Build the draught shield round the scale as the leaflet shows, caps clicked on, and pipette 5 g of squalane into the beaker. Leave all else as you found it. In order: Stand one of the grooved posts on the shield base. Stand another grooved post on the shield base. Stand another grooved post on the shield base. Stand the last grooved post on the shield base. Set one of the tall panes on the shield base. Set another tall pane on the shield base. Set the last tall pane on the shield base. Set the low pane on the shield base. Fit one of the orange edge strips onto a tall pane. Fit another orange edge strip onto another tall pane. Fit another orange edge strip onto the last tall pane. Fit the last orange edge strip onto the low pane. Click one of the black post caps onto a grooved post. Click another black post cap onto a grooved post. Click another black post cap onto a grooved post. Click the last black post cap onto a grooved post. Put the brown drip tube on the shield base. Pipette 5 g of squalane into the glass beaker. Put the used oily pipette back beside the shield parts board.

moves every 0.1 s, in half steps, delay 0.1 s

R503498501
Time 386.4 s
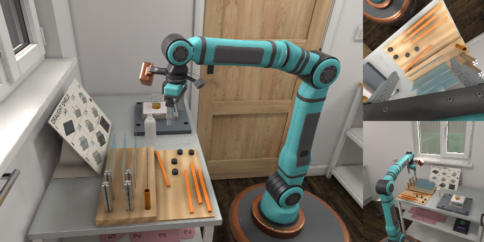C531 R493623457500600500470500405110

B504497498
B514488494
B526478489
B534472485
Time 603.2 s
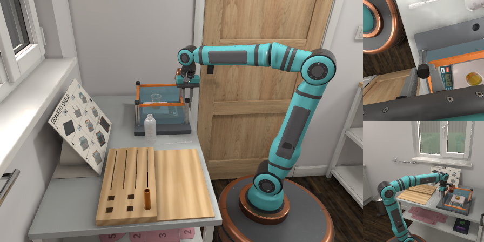C531 R509660563500600500400500491025

R502510498
R502514498
R500518500
R500520500
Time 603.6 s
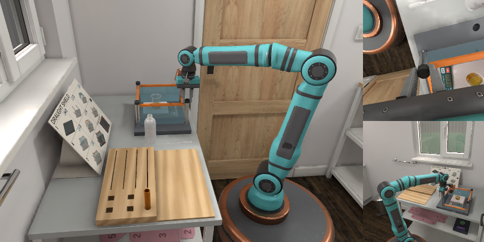C531 R509661563500600500400500491025

R502498500500500500500
hold
hold
hold
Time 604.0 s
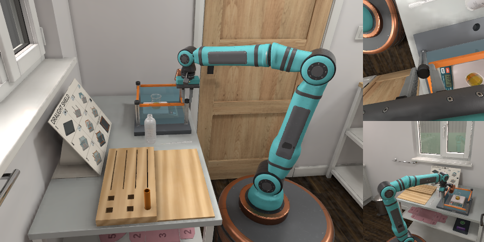C531 R509661563500600500400500491025

hold
hold
R502496498500500500511
hold
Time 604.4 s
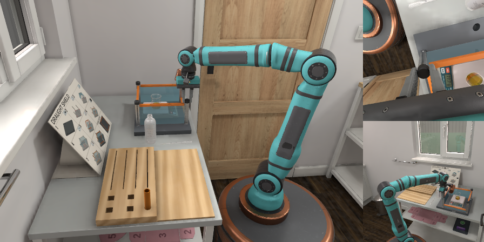C531 R509661563500600500400500491035

hold
hold
hold
hold
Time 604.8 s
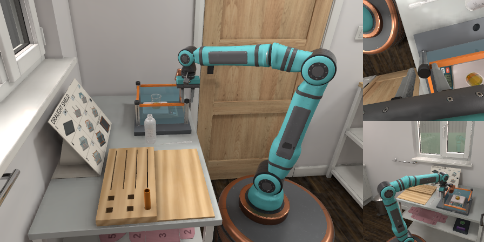C531 R509661563500600500400500491036

R500482498
R499466494
R493456467
R485462438
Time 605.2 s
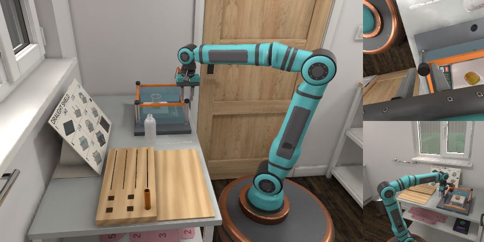C531 R508657562500600500400500491036

R481478414
R478494410
R480502414
R479506420
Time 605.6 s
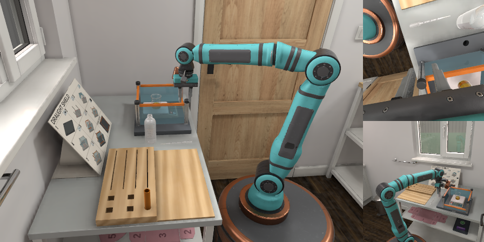C531 R504654546500600501400500491036

R481506424
R483508426
R482506428
R482506428
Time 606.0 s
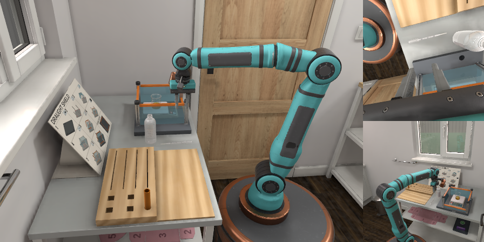C531 R501655534500600501400500491036

R483506426
R483506426
R485504426
R482504428
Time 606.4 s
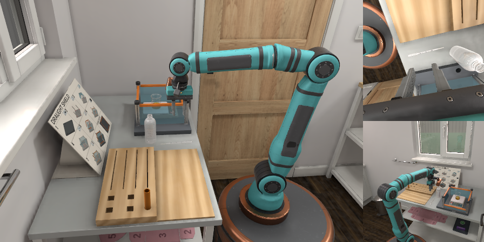C531 R497657520500600501400500491036

R482504428
R482506428
R484506428
R484506428
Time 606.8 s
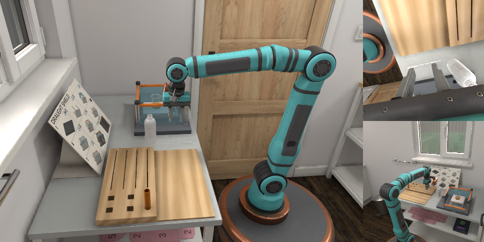C531 R493658505500600501400500491036

R482504428
R482504426
R482504426
R482506428
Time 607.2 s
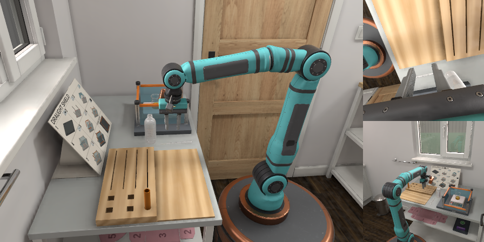C531 R490659493500600501400500491036

R482506428
R484504428
R484504428
R484504428
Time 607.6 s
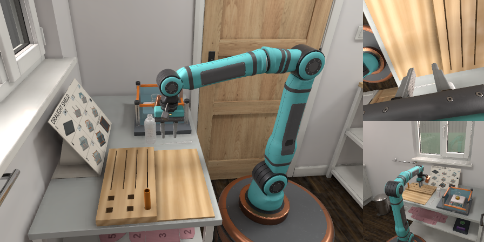C531 R487661480500600501400500491036

R482506428
R482506428
R482506428
R484504428
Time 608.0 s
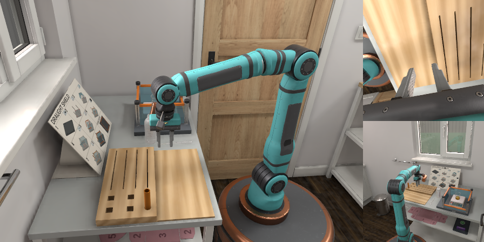C531 R483662465500600501400500491036

R484504428
R484504430
R484504430
R484506430
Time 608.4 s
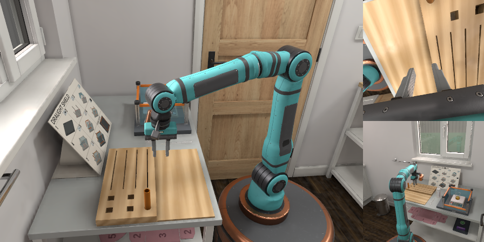C531 R479664451500600501400500491036

R482504428
R482504428
R482504428
R484504428
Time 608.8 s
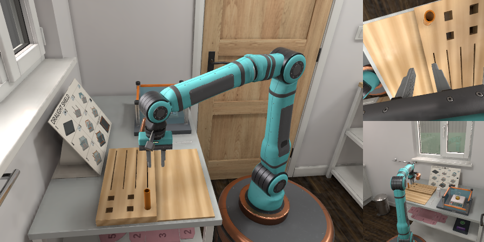C531 R476665439500600501400500491036

R484504430
R484504430
R484504430
R484506432
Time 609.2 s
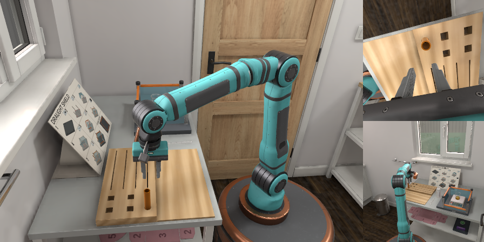C531 R472666426500600500400500491036

R489504447
R493502463
hold
R501496494
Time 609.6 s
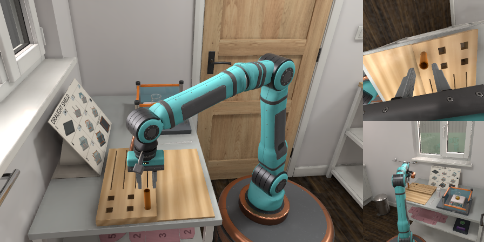C531 R470667417500600500400500491036

hold
hold
hold
R502508502
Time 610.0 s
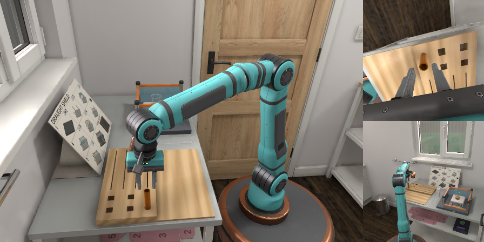C531 R470667416500600500400500491036

R502520502
R502532500
R502536500
R504532500
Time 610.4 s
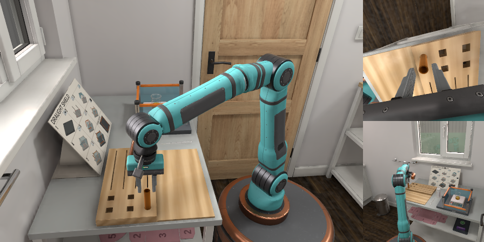C531 R470671416500600500400500491036

R504522502
R502510500
hold
hold
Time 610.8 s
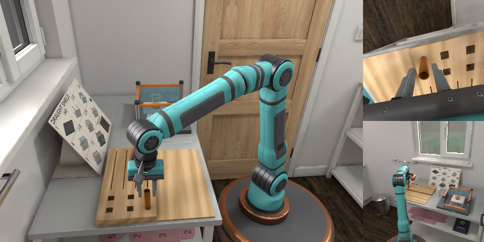C531 R470676416500600500400500491036

R504496502500500500465
hold
hold
hold
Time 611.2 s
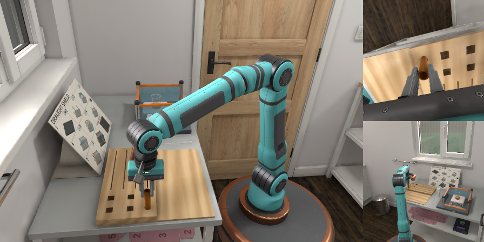C531 R470676416500600500400500491020

hold
hold
hold
hold
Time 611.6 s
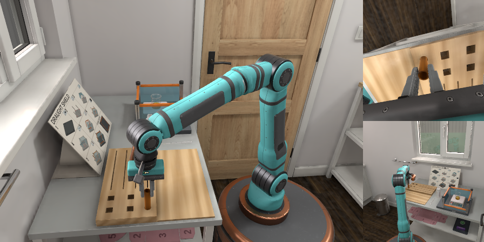C531 R470676416500600500400500491020

hold
hold
R502478502
R501456506500498500500
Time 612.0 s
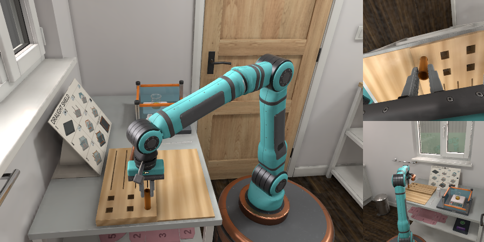C531 R470676416500600500400500491020

R502432524500492500500
R500424548500484500500
R497432582500474500500
R496448604500466500500
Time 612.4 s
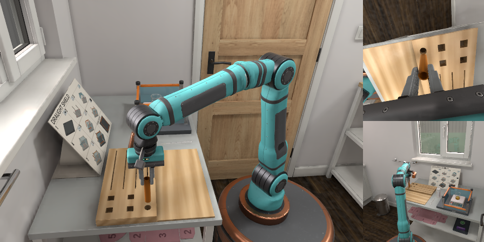C531 R470663424500600500402500482020

R497460619500460500500
R497464621500458500500
R497464623502458501500
R496464621502458501500
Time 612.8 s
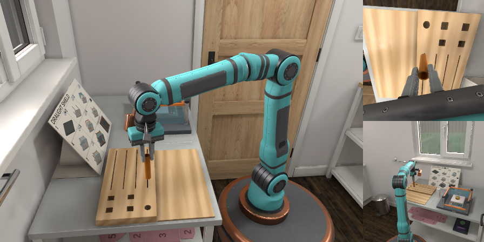C531 R468656446500600499410500457020

R496464622502458501500
R496464622500460500500
R497464622500460500500
R496462622502458501500
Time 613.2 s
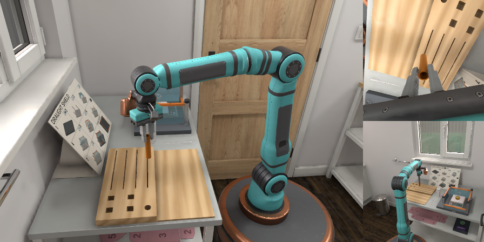C531 R467650469501600499424500435020

R496464622502458501500
R496464622501458501500
R498464622501460501500
R498462621501460502500
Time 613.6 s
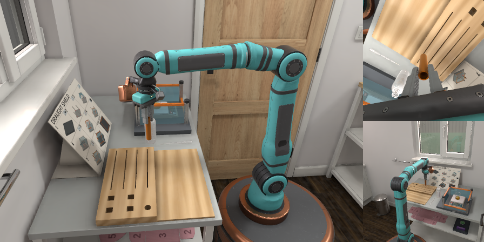C531 R466644491500600499444500417020

R495462622500458500500
R496466623500458500500
R494474623502458499500
R497480624503458501500
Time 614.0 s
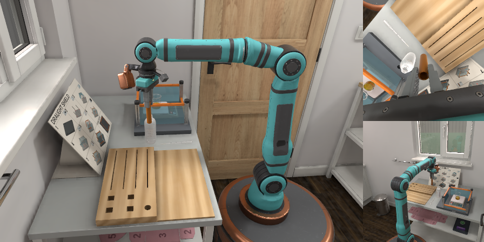C531 R465638511500600499465499406020

R497490623503458501500
R497502623500458500500
R497530611500462500500
R497562595502468500500
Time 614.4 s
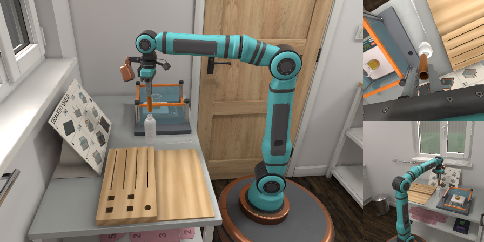C531 R464637533500600499491499400020

R498592570502476500500
R498606548502482500500
R499608530500488500500
R501596520
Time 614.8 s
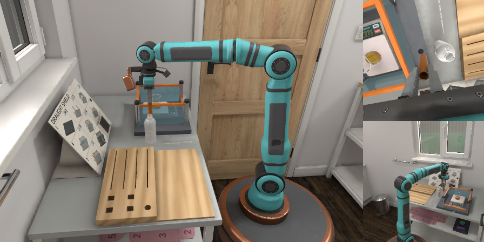C531 R463657547501600500507500400020

R503572510500496502500
R504546504
R502522500
hold
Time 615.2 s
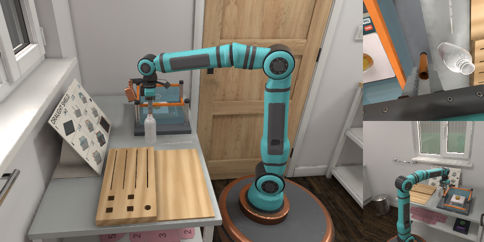C531 R464668548500600500509500400020

hold
hold
hold
hold
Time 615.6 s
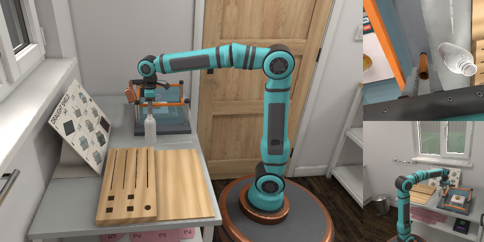C531 R463668548500600500509500400020

hold
hold
hold
R500500498
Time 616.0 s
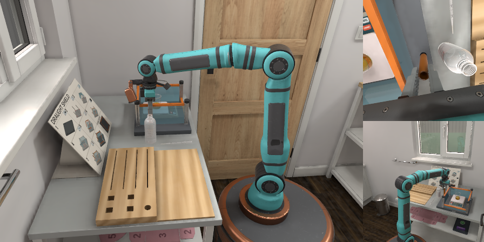C531 R463668548500600500509500400020

R500504498
R500508500
R500510500
R500512500
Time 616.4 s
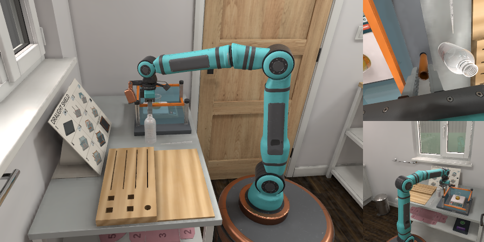C531 R463669548500600500509500400020

R502512500
R502512500
R502510500
R502510500
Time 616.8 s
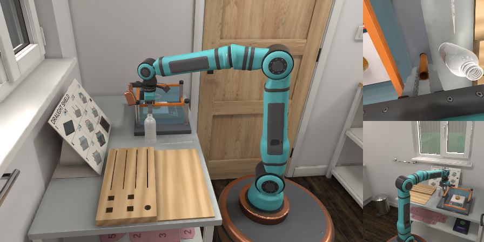C531 R463672548500600500509500400020

R502512500
R502512500
R502510498
R502510498
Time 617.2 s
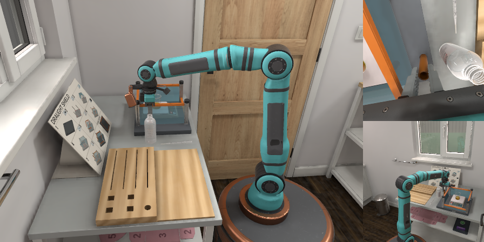C531 R463675548500600500509500400020

R502510500
R502508500
hold
hold
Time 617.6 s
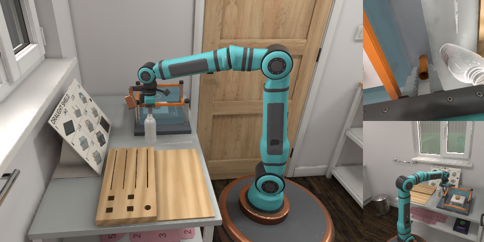C531 R463676548500600500509500400020

R502498500500500500510
hold
R502496500
hold
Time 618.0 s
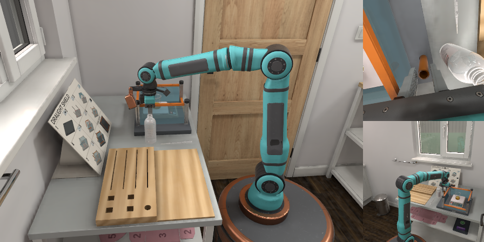C531 R463676548500600500509500400030

hold
hold
hold
hold
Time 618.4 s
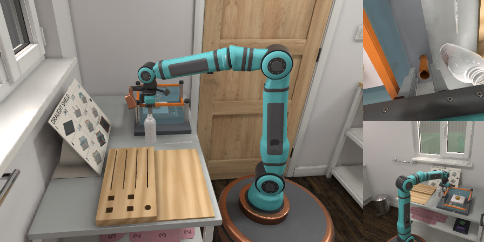C531 R463676548500600500509500400030

R502480498
R502456498
R502424498
R508406497500500502500
